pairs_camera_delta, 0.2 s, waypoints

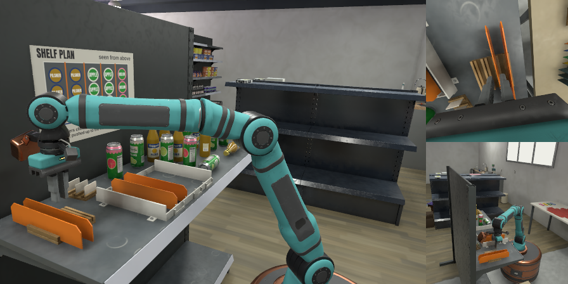R -401 140 744, -4 96 27, -42 22 -88, 14. Base. Camera 460, 4 -96 -26

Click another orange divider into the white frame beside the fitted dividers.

position x=-24 y=+38 z=+21 | base forward=+0 left=+0 turn_left=+0.0
